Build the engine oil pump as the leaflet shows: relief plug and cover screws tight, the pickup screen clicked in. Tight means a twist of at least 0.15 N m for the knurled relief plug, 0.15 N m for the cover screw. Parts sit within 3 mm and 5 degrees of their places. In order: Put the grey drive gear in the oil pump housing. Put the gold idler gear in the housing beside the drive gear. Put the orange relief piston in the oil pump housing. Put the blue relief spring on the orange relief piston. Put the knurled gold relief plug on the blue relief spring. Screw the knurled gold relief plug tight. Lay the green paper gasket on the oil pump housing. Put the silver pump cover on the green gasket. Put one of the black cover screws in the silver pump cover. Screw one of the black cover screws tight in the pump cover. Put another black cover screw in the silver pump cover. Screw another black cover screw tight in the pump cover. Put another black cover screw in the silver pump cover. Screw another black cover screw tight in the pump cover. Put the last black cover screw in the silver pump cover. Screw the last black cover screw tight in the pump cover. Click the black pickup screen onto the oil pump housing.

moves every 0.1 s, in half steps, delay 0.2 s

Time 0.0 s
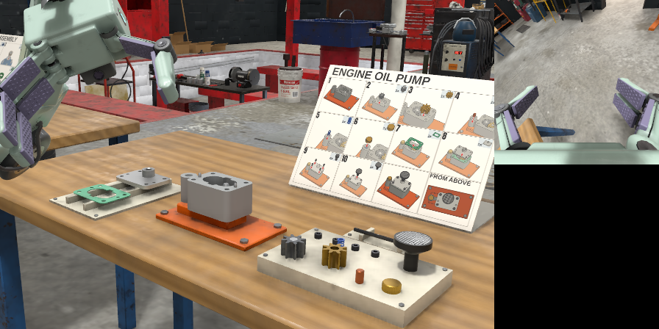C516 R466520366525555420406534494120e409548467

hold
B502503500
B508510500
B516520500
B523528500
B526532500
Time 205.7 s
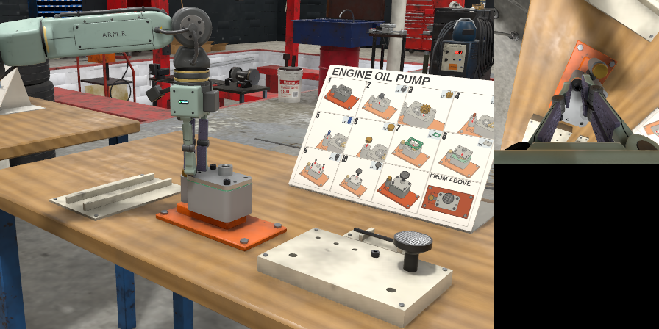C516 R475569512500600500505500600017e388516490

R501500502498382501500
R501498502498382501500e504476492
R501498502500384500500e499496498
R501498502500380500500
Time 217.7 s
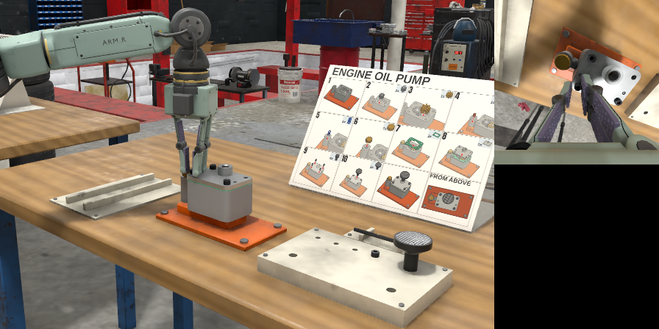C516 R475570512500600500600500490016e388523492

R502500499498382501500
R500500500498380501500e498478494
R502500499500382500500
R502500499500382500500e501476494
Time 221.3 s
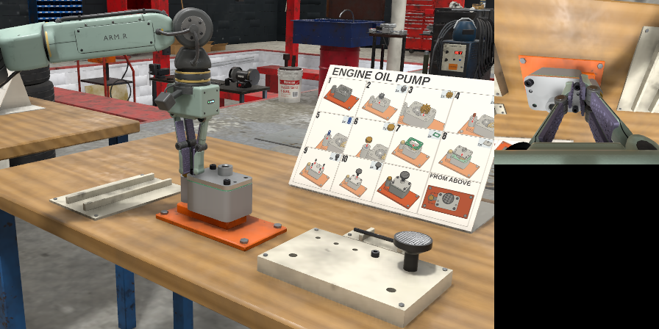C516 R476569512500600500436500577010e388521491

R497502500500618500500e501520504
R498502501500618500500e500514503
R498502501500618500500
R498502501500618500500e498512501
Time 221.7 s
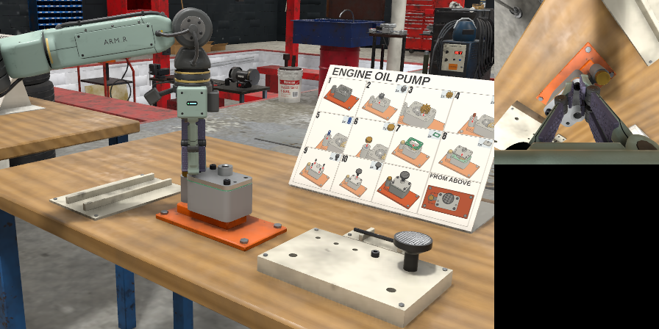C516 R475570512500600500517500599010e389525492

R498502501499618498500
R498502501499620498500e501508502
R498502501502618499500e495484497
R498502501502616499500e495484497
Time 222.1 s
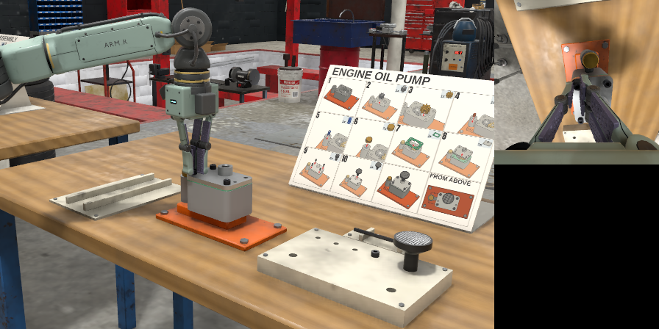C516 R475570512500600499587500550010e389527492

R500502503502618499500
R500502503500620500500e501510502
R500502503500620500500
R500502503502620499500e498512501
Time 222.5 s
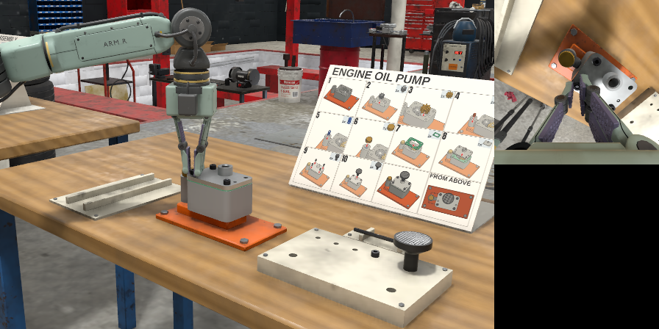C516 R475570512500600500594500467010e389526492

R501502502502610499500
R500502500500568500500
R500502500500528500500
hold
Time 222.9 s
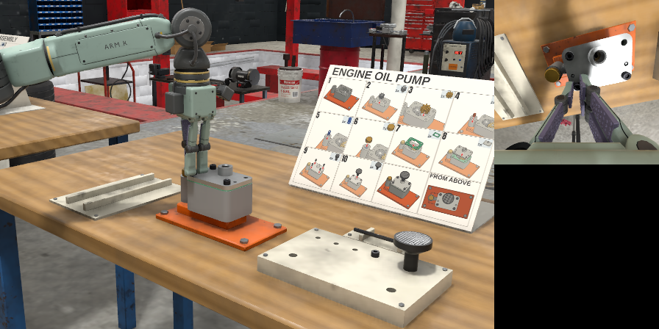C516 R475570512500600500549500413010e389529493

hold
R498502501500452500510e500492500
R498502501498404501507
R497502500498384501500e499486498
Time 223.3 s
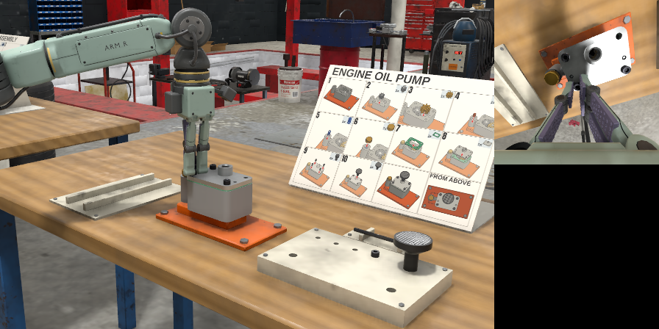C516 R475570512500600500557500418011e389529493

R499502498500382500500
R500498497500382500500e495482497
R502498499500380500500
R500500500500384503500e500484497
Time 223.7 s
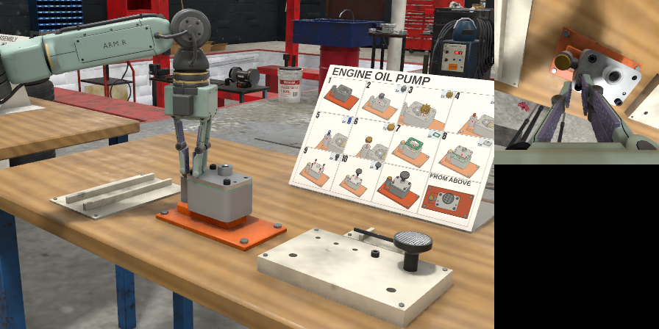C516 R475570512500600500600500491017e388526492

R502500499498384501500
R502500499500380500500e496480495
R502500499500380500500
R500500500500382500500e499478496
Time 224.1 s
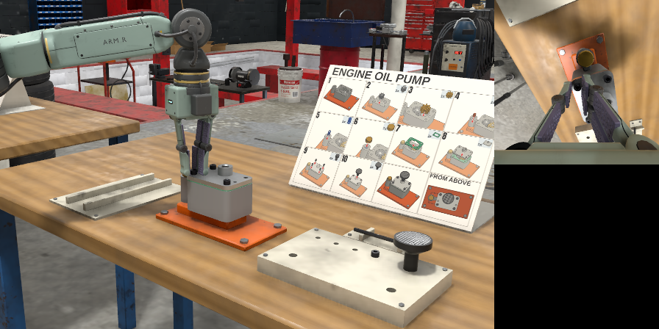C516 R475570512500600500572500569017e388523491

R502500499498384501500
R502498499498382501500e501478494
R502500499500382500500
R501500502501382502500e499476493
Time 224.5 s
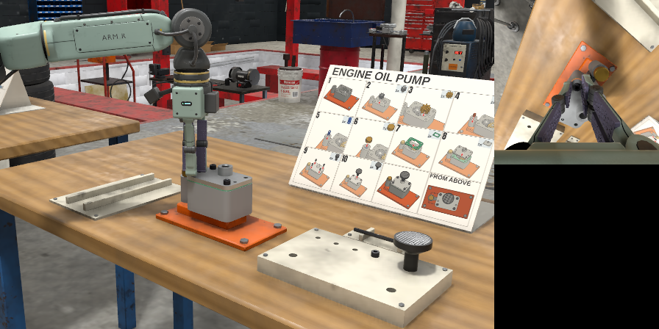C516 R475570512500600500494500600017e388518490

R501500502498384501500
R501500502498382501500e502476493
R501500502500382500500e501472492
R501500502500380500500
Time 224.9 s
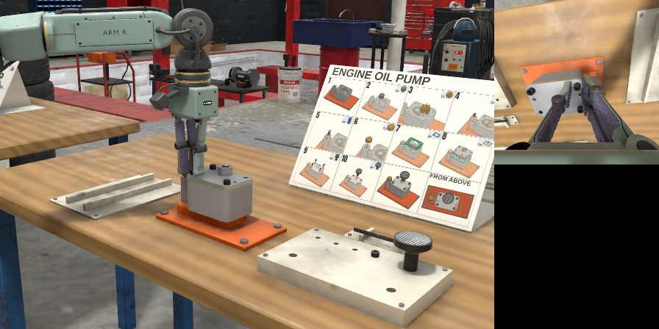C516 R475570512500600500420500561017e388514489

R500500500500382500500e500500500
R498500501500382500500
R498500501500382500500
R498498501498382501500e500502500
